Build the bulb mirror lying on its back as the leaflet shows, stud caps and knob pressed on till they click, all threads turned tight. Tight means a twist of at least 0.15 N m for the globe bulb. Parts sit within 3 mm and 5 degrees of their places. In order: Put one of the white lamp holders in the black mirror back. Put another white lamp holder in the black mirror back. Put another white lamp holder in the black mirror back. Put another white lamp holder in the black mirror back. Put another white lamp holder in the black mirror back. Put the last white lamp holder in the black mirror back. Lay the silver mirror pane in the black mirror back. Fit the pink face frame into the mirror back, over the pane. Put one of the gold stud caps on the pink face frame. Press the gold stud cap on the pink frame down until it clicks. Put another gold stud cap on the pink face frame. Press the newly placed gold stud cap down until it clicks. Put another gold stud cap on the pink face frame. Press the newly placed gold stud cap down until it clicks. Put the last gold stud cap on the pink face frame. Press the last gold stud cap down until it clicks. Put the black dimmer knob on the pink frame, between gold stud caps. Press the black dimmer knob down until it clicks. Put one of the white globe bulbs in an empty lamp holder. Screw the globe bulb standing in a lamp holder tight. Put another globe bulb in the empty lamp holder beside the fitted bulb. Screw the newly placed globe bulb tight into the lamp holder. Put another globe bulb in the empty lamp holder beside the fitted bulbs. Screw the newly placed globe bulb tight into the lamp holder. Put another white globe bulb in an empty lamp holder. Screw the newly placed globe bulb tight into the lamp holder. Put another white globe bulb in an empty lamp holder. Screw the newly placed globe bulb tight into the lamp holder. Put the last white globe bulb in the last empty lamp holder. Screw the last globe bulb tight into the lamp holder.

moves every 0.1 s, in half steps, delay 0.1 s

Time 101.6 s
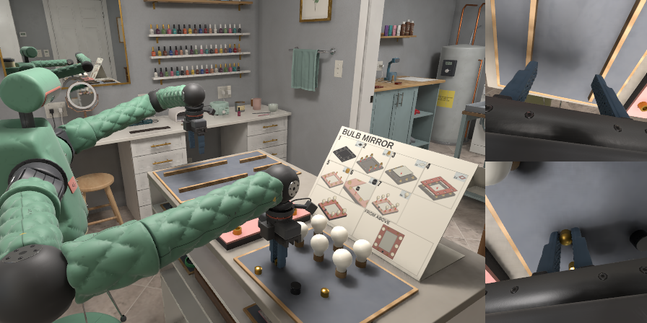C520 R519637428500600500553500415017e420586350 L453611572500600500553500415078e390579679

R459444543
R439454564e511478512
R429472576e513480513
R426484579e516478516
R426490579e516474516
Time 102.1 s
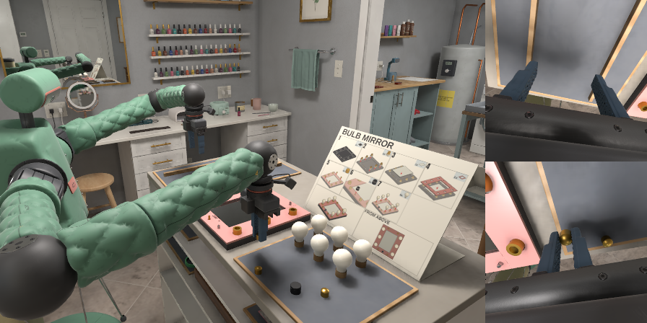C520 R505627445500600500553499415017e421582351 L453611572500600500553500415078e390579679

R423492582e520468521
R422492584e522462524
R424490580e523460526
R425490581e526454531
R425490583e530450537
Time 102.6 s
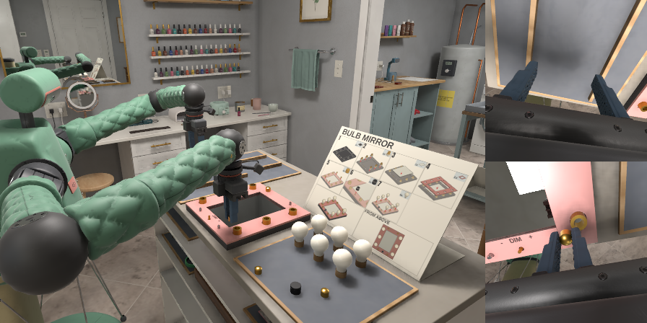C520 R486626466500600500553499415017e425573356 L453611572500600500553500415078e390579679

R425492581e531448541
R423492582e533444547
R425496581e534444551
R429504576e537446556
R449520553
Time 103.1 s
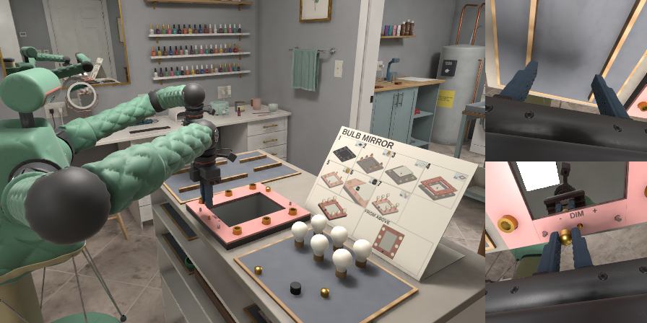C520 R467626487500600499553499415017e432559367 L453611572500600500553500415078e390579679

R472528529
R491520510
R495508503
hold
hold
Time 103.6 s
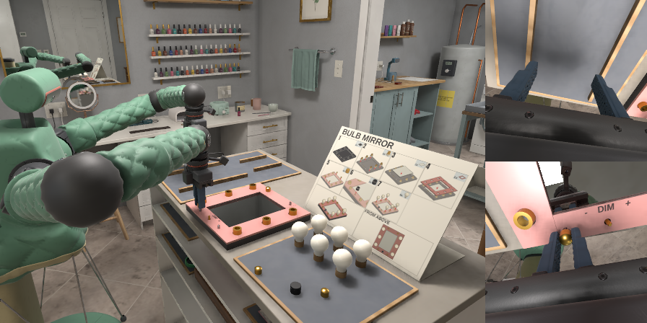C520 R464630491500600500553500415017e434558370 L453611572500600500553500415078e391579679

hold
hold
hold
R500498500
hold
hold
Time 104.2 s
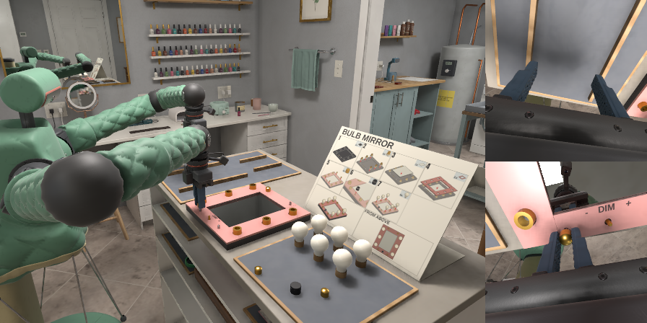C520 R464630491500600500553500415017e434558370 L453611572500600500553500415078e391579679

hold
R497502501
R498506499
R498508499
R496508501
R496508501
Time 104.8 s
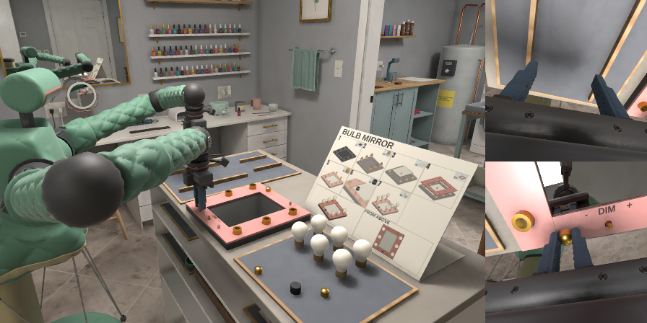C520 R464632491500600500553500415017e435558370 L453611572500600500553500415078e391579679

R498508499
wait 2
R499498502
hold
R499498502500502500510
R498498499500502500507
